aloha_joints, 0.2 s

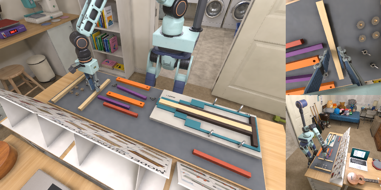R joints 34 54 4 85 -5 41 -28, 516 -291 65, 0 0 -100, 1 -100 0, 28. Torso joints 426. Base. Camera 951 230 610, -64 -31 -71, -42 91 -1
[0.586, 0.942, 0.072, 1.484, -0.092, 0.716, -0.481, 0.20, 0.426, 0.000, 0.000, 0.000]

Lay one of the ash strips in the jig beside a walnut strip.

[0.584, 0.971, 0.069, 1.478, -0.094, 0.692, -0.479, 0.20, 0.427, 0.000, 0.000, 0.000]
